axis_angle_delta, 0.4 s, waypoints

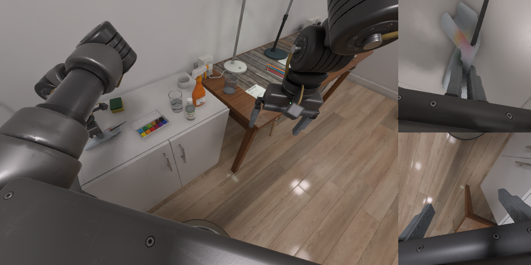R 441 -121 287, 0 0 -100, 0 100 0, 110. L 413 564 54, 9 12 -99, -58 -80 -15, 10. Base. Camera 122 18 617, 59 15 -79, 24 -97 0

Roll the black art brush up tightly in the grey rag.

right position: 0.0 0.0 0.0
left position: -2.9 -1.7 -3.0; rotation: -0.82 0.58 0.00 6.5; gripper: 0.7
base: 0.0 0.0 0.0
